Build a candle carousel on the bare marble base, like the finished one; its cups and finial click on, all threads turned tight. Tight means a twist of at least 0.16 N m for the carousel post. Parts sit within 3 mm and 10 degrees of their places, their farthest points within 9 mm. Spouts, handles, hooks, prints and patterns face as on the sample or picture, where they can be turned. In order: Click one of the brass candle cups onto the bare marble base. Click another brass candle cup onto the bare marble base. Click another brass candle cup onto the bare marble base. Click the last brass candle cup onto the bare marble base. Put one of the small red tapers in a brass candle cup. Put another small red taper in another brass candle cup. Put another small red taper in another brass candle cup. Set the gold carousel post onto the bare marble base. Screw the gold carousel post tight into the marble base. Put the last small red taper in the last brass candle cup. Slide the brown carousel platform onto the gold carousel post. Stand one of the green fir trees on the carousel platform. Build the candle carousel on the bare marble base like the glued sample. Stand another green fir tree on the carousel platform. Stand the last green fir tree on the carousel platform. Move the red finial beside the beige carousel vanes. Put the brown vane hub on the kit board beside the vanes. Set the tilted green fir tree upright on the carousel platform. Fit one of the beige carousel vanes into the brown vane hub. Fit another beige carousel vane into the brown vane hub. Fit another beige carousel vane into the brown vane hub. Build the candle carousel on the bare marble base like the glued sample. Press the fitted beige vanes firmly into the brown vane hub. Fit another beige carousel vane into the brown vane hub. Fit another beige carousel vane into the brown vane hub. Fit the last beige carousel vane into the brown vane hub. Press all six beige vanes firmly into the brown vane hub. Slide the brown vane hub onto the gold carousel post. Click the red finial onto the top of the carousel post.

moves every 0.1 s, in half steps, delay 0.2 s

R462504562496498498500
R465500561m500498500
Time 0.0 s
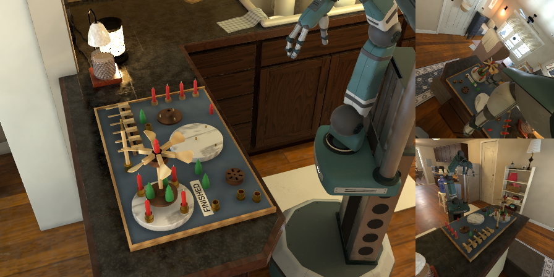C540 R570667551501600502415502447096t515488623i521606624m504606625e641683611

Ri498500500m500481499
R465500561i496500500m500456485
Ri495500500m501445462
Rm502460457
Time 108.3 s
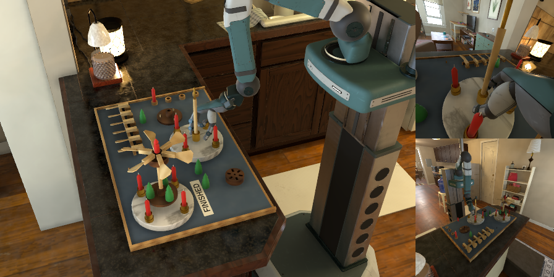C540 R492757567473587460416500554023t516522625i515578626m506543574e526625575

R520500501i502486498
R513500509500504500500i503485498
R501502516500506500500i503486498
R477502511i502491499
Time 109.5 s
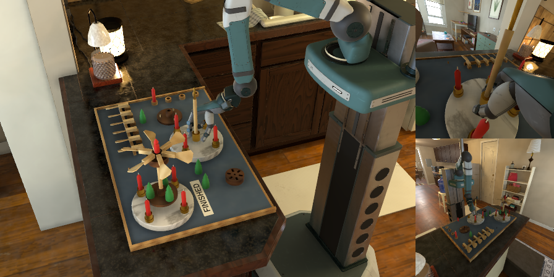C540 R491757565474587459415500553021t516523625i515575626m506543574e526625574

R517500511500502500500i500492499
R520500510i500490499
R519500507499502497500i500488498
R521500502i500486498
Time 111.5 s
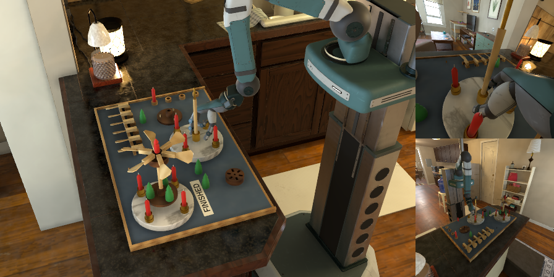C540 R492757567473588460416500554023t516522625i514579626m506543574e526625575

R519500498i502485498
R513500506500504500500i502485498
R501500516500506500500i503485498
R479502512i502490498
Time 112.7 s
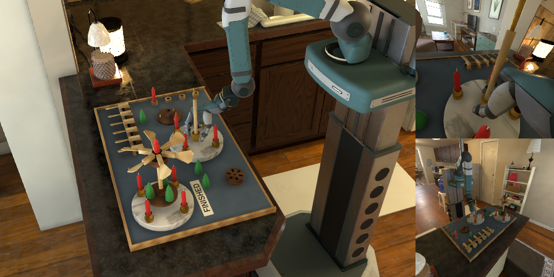C540 R489757565474587459416500554020t516523625i515572626m506543574e526625574

R500500500
R506500501
R518500500
R521500502
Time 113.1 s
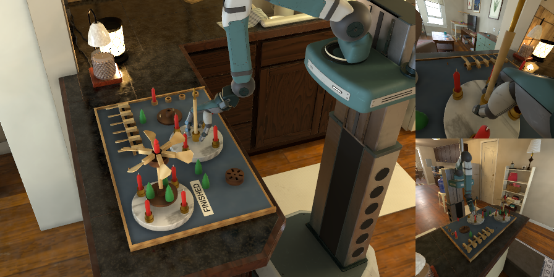C540 R488757565474587459416500554020t516522625i515572626m506543574e526625574

R516502508
R513502513501502498500i499496499
R515500514501504498500i499494499
R519500512i499492499
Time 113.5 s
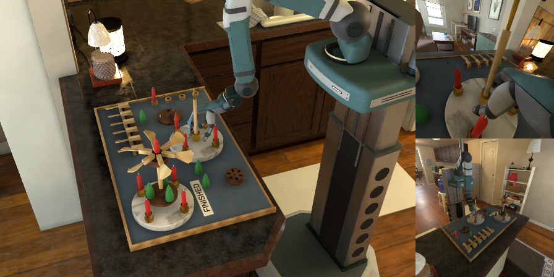C540 R491757565474587459416499554022t516522625i516576626m506543574e526625574

R521502508i500490499
R521502504i501488498
R521502499i501487498
R517502502498502499500i502486498
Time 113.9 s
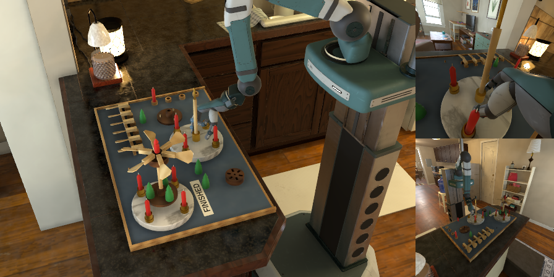C540 R494757568473588460416500555023t516522625i514578626m506543574e526625575

R509500513500504500500i503486498
R488500514500504500500i502488498
R465500507i500499500
R455500491500498500500i499506502
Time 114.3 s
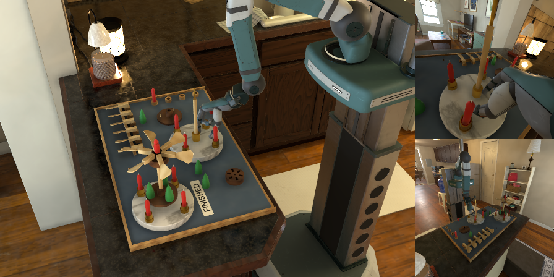C540 R497757569473588460418500557018t516522625i515567624m506543574e525626577

R462500470500492500500i500509502
R486500466500492500500i500506501
R512500481500494500500i500503500
R521500497500498500500
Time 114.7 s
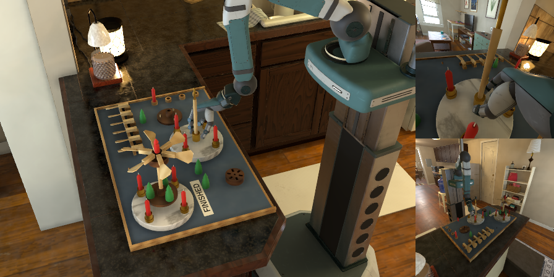C540 R489758567473588460417500555019t516522625i515569625m506543574e526625575

R516500508500502500500i500499500
R513500511i499495500
R514500512500504500500i499493499
R517500511i499491499
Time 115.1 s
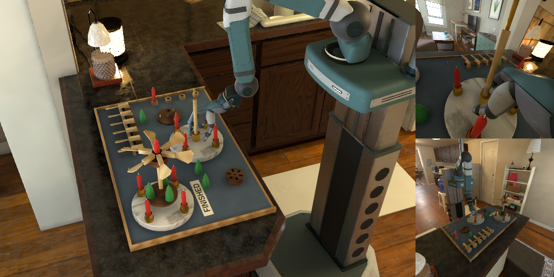C540 R491758566474588459416500554022t516522625i516577626m506543574e526625574

R521502508i500489498
R521502504i501488498
R521502499i502487498
R517500502499502497500i502486498
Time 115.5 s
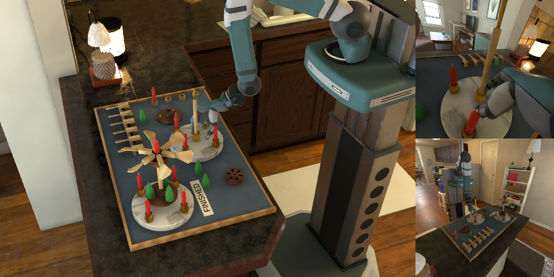C540 R494757568473587460417499555023t516522625i514578626m506543574e525625575

R509500513499504497500i503485498
R490500515500504500500
R465502507i501499500
R458502490500496500500i499506501
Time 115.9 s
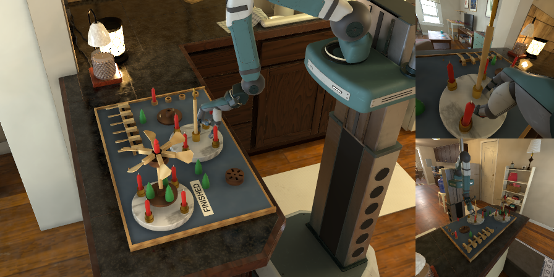C540 R497757569473588460418500557018t516522625i515567624m506543574e526625577

R460500469500492500500i499510503
R484500465500492500500i499507501
R510498480
R521498497i500501500
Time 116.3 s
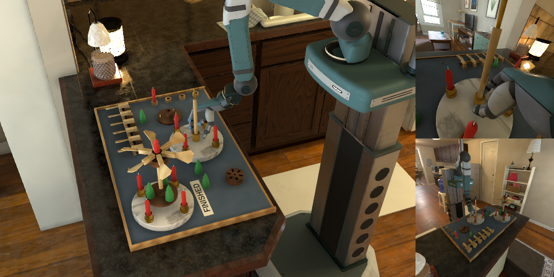C540 R489758568474588460417500555019t516522625i515569625m506543574e526625575

R516500508i500498500
R513502511500502500500
R514500512500504500500i500493499
R519500512i500492499
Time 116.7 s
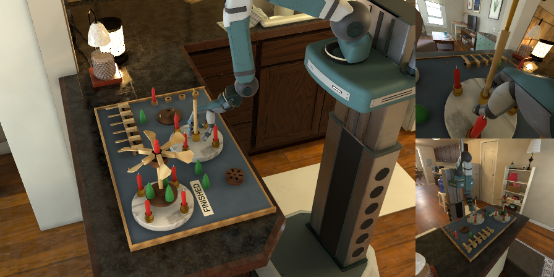C540 R491757566474587459416500554022t516522625i515577626m506543574e526625574

R521502508i500490499
R521502504i500488498
R521500499i501486498
R519500503499502497500i502485498
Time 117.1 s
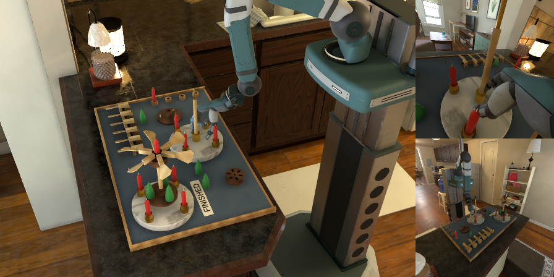C540 R494757568473587460417499555023t516522625i515578626m506543574e525625575

R511502514499504497500i503484498
R490502515500504500500i502487498
R465500507i501498500
R457500492500498500500i499506501
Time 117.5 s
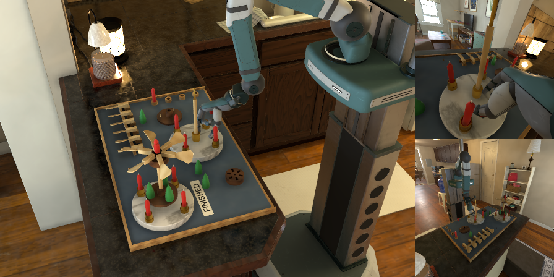C540 R497757569473588460418500557018t516522625i515567625m506543574e526625577

R460498469500492500500i499511502
R476502463500492500500i500508501
R490500479i500505501
R499498497500498500500i500501500
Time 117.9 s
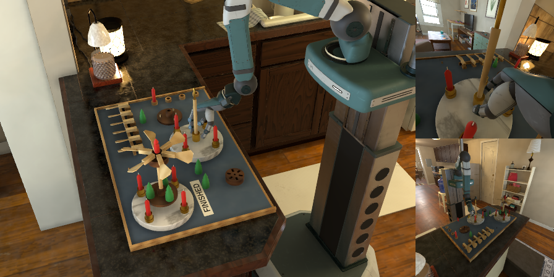C540 R490758568474588459417501555018t516522625i515569625m506543574e526625575

R500498500
Ri500498500
hold
R502500501
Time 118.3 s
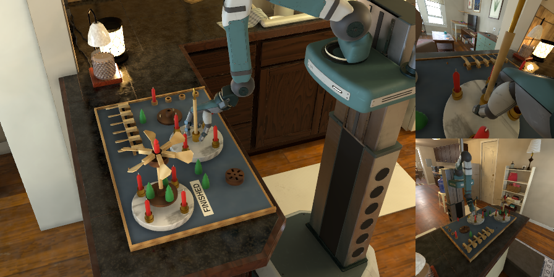C540 R488757565474588459415500553020t516522625i515572625m506543574e526625574

R513500500
R522500500
R519500507
R514502512500502500500
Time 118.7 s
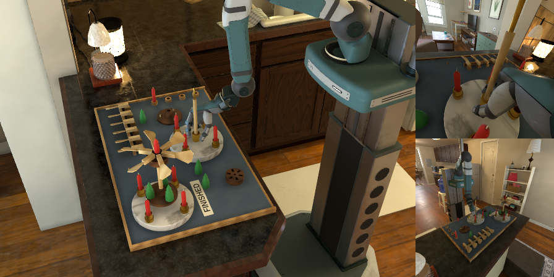C540 R489757565475588459415500553020t516522625i515571626m506543574e526625574

R515502514500504500500i499495499
R518500513i499493499
R520500510i500490498
R520500505500502500500i500488498
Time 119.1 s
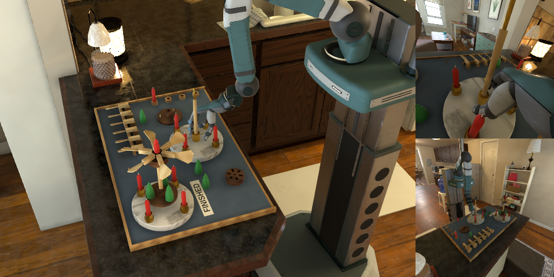C540 R492757566473587459416500554023t516522625i515578626m506543574e526625575

R520502501i501487498
R520502501i502486498
R513502509501502498500i502485498
R501500516500506500500i502486498
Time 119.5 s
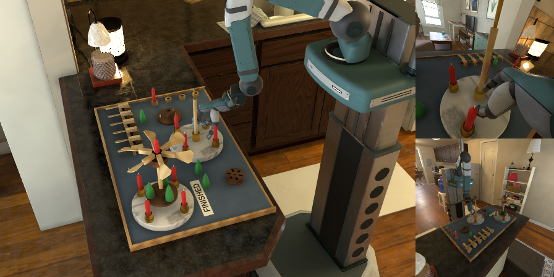C540 R495757568473587460417499555023t516522625i513578626m506543574e525626576

R477500511500504500500i501494499
R457500501500500500500i500505501
R461500480500494500500i500508502
R473500464500492500500i500507502
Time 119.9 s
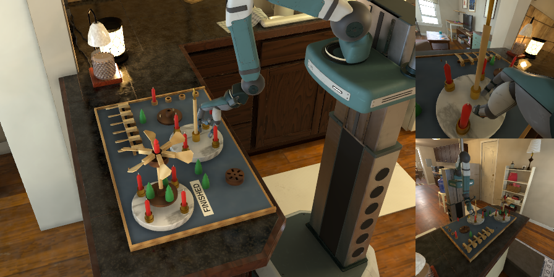C540 R495758570472587460418500557016t516522625i516563624m506543574e525626577

R498500472500494500500
R518500491
R520500505
R513500509501502498500i499497499
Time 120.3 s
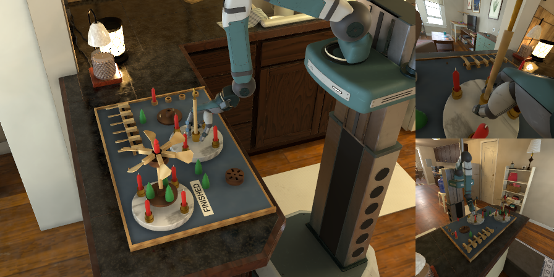C540 R489758565474587459416500554020t516523625i516572626m506543574e526625574

R514500512i499494499
R517500511500504500500i499492499
R520500510i500490498
R520500505i501489498
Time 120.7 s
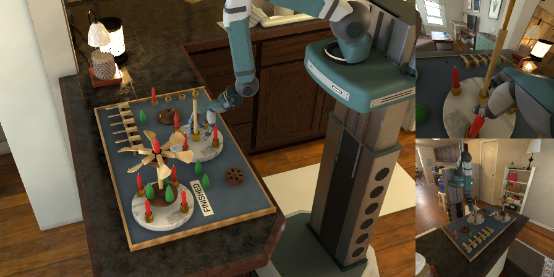C540 R492758566474588460416500554023t516522625i515578626m506543574e526625575

R520500501i501487498
R521502499i502486498
R515502510501502498500i502485498
R503502517500506500500i503485498
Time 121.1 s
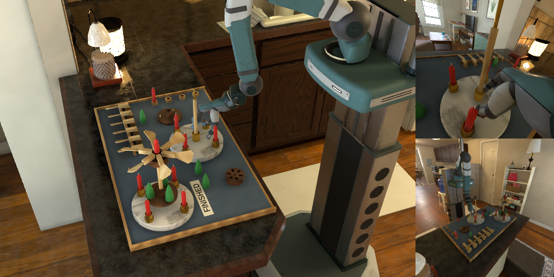C540 R495757568473587460417499555023t516522625i514578626m506543574e525626576

R477500511500504500500i501492499
R458500499500500500500i500504501
R459500479500494500500i499508502
R467500463500490500500i500510502
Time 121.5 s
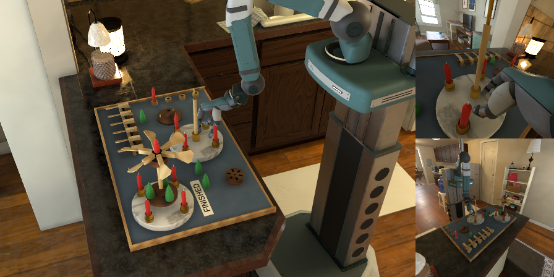C540 R495758570472587460418500557015t516522625i516563624m506543574e525626577

R485500472i500506501
Ri500502500
Ri500499500
hold
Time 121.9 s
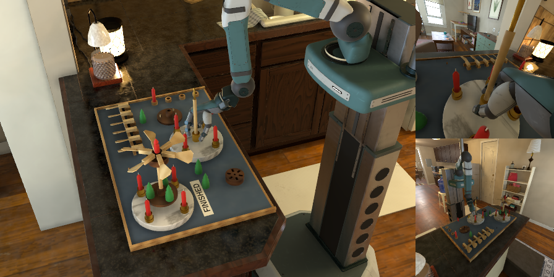C540 R488758565474588459416500554020t516523625i516572626m506543574e526625574

hold
R500500500503498499500
R501500503506496496500t500499500
R502498505510492494500
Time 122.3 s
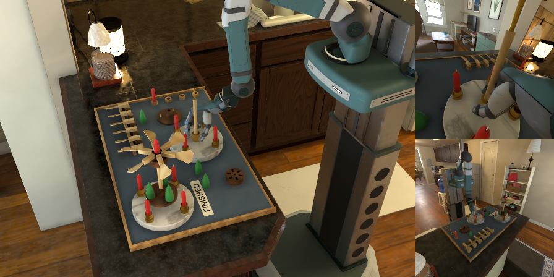C540 R488758565474587459416500554020t516522625i516572626m506543574e526625574

R501498507513488493500i500501500
R503498508515486492500
R503498508513486493500t500506500i500494500
R499498506509492496500
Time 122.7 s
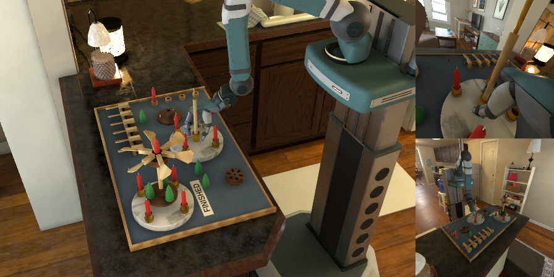C540 R489758566479591463413500548021t515522625i516572626m506543574e527623574

R500500504505496498500t500506500i500494500
R501500503503498499500t499505500i499498500
Rt499505500
Rt500507498i501490497
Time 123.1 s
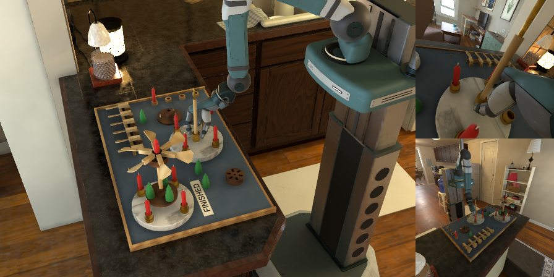C540 R489757568485594469409500542013t516527625i516567626m506543574e527621575

Rt502522492i504474491m500500498
R500502500497504501500t504535483i507462481m500500497
R502500501495506502500t505540480i508459478m500500497
R504500502488512505500t505540480i508459478m500500497
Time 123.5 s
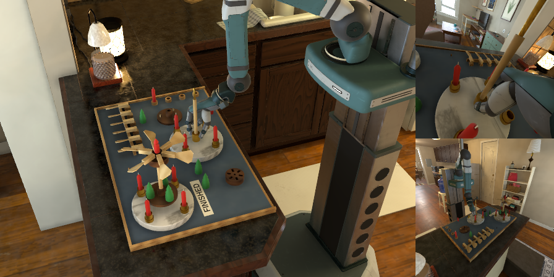C540 R489758568485594469409500542009t516530624i515565625m506543573e527621575

R504500502485518508500m500500497
R504500502482518509500m500500497
R504502502483518512500m500500497
R504502502482518513500
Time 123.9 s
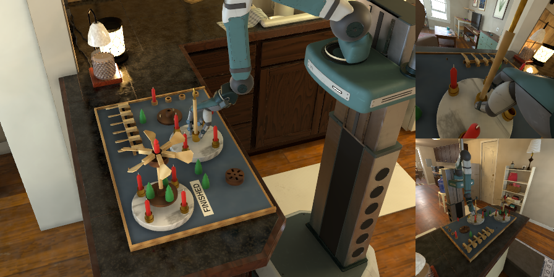C540 R489758568478590463414500551008t515531624i515565625m506543569e527623575

R504502502482518513500m500500497
R505502503482518513500
R505502503481516515500
R504502502481514515500m500501498
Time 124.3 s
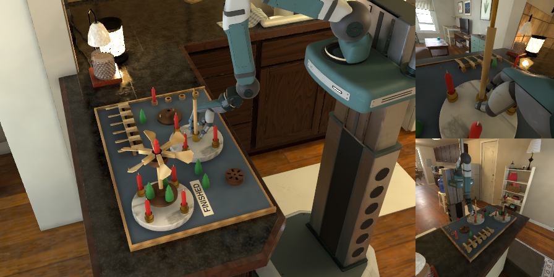C540 R490758568464582455421500562008t515531624i515565625m506543566e524628576

R504502502484512514500
R504502502487508512500
R502502501492506507500
R502500501
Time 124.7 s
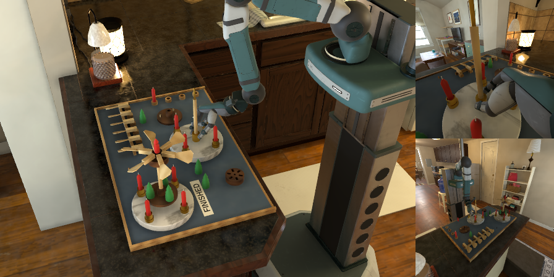C540 R490758568452572450428500569009t515531624i515565625m506544563e522635576

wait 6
Rt503525490i504473489
Rt501505499i501495499
Rt500498500i500502500
Rt500497500i500504500
Rt500491500i500507500m500500502
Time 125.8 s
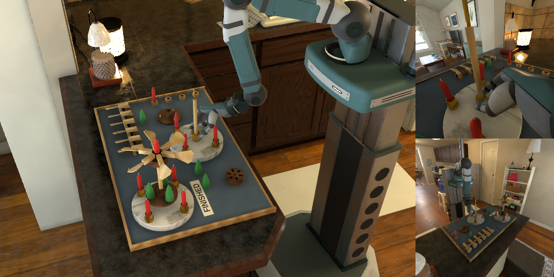C540 R490758568449570449429500571010t515530624i515565626m506544563e521637576

Rt500490500i500508500m500499506
Rt500494500i500503500m500500506
Rt500499500m500500506
Ri500498500m500500505
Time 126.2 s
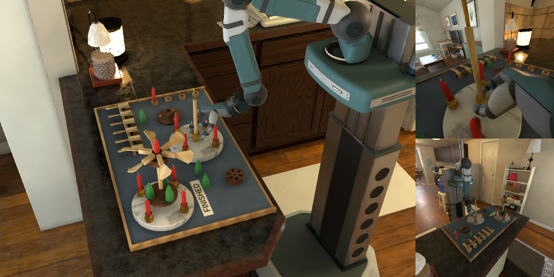C540 R490758568449570449429500571021t515522624i515573626m506544566e521637576

R500500500504498497500m500500504
R498498499507494495500
R496498498513490491500
R496498498520484488500m500500501
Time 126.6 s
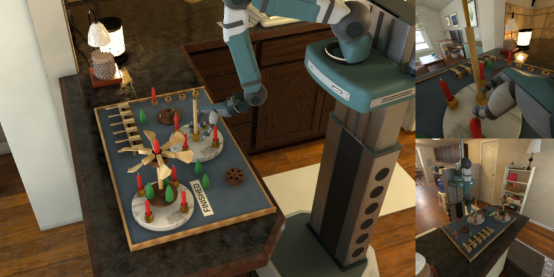C540 R490758568450571450429500570022t515521624i515573626m506544573e521637576

R496496498523482485500
R496496498524480483500
R495496497523478485500
R495496497521478484500
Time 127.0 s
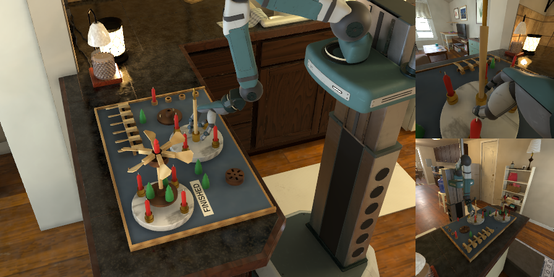C540 R490758568462581455422498562022t515521624i515573626m506544574e523631576

R495498497519480485500
R496498498518482487500t500505500i500494500
R498498499512486490500
R498498499508492493500t500505500i500494500
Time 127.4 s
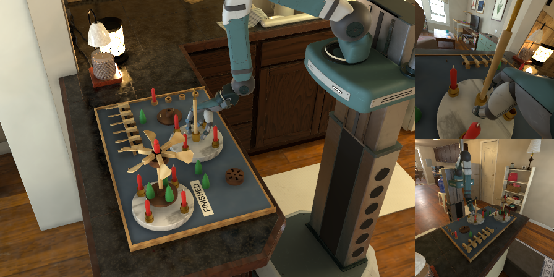C540 R489758568478591464413498549022t515521624i515573626m506544574e526624575

R498500499504496497500t500504500i500494500
R500500500t500504500i500499500
Rt500504500i500500499
Rt500506498i501489497
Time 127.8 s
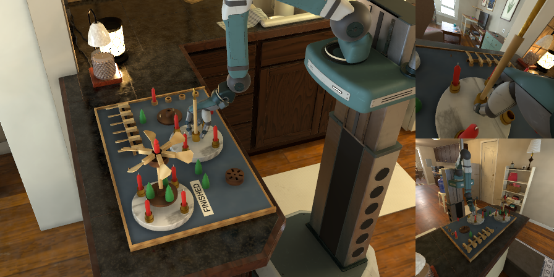C540 R489757568485594469409500542013t515527624i515567626m506544574e527621575

R500500500497502501500t502521493i504473491m500500497
R501500503495506502500t504535484i507460481
R504500502488512505500t505540480i508458477m500500497
R504500502485518508500m500500497
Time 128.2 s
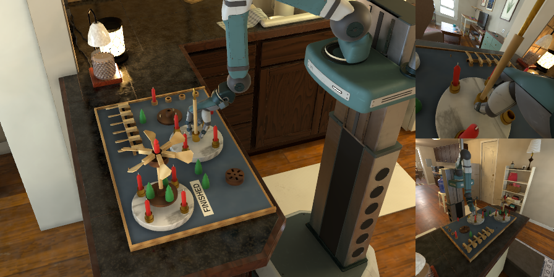C540 R489757568484593468410500543010t515529624i516565626m507544573e527621575

R505502503484520510500m500500497
R505502503483520512500m500500497
R505502503482518513500m500500497
R505502503482518513500
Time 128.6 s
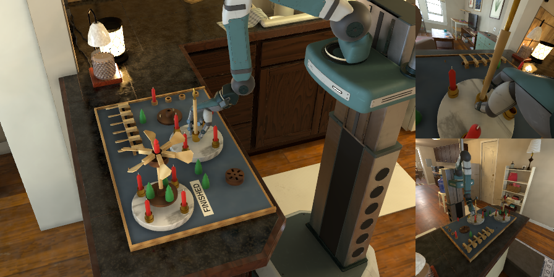C540 R489758568474588461416500554009t515530624i516564625m507544569e526624575

R505502503482518513500m500500497
R505502503481516515500
R505504503481516515500m500500497
R505504503484514514500
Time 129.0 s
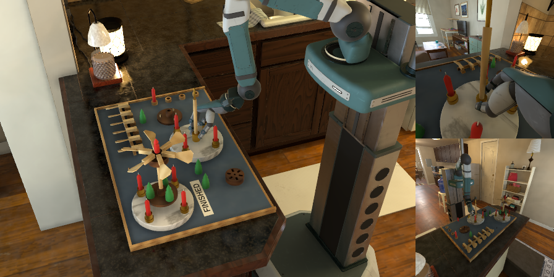C540 R489758568461579454423500564009t514531624i516565626m507544565e524630576

R505502503487510512500
R504502502492506507500t508538481m500501499
hold
R503500504499502502500
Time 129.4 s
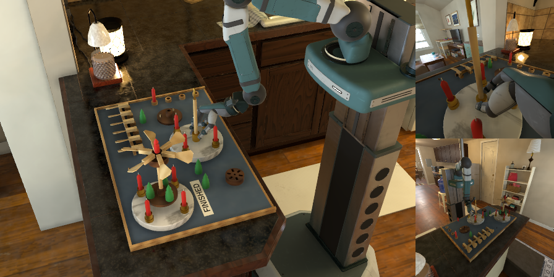C540 R490758568450570449429500570008t513531624i516565626m507544563e522636576

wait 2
Rt506530487i505467485
Rt502511497i501488497
Rt500499500i500501500
Rt500497500i500503500
Rt500495500i500504500
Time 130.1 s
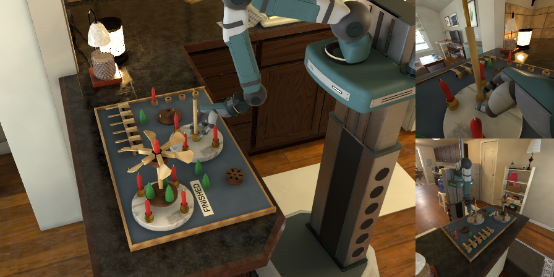C540 R490758568449570449429500571010t514530624i516565626m507545563e521637576

Rt501491500i500508499m500499505
Rt501493500i499506499m500499506
R498500499t501496500i499502499m500500506
Rm500500506
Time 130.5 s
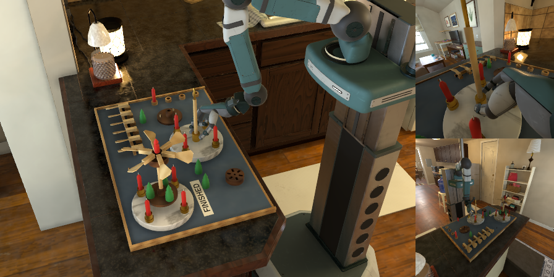C540 R490758568449569449429500571018t514525624i516571626m507544564e521637576

Rm500500505
Rm499500504
hold
Rm500500501
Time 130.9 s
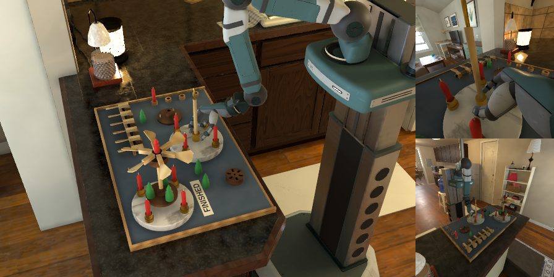C540 R490758568449569449429500571023t515521624i515573625m507544572e521637576

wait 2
R500500500504498497500
R498498499509494496500
R498498499514488489500
R496498498521484484500
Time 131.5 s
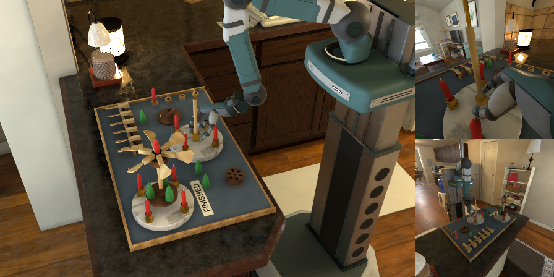C540 R490758568450571450428499570023t515521624i515573625m506544574e521637576

R496496498524480483500
R496496498522480482500
R496496498522480482500
R495496497520480483500t500504500i500496500
